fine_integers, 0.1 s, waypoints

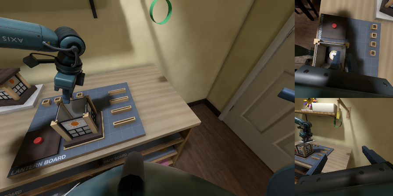R 278 -347 346, 87 49 -7, 48 -81 33, 110. L 447 258 182, -6 43 -90, 99 13 0, 23. Base. Camera 111 -8 477, 72 -7 -69, -10 -100 0
27842,-34743,34595,-20211,-9030,-20569,11000,44676,25815,18237,-18272,-20913,-4099,2296,0,0,0

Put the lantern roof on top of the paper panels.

27847,-34712,34608,-20217,-9029,-20568,11000,40347,31203,18919,-22856,-16929,-4952,3165,-2,-13,-6
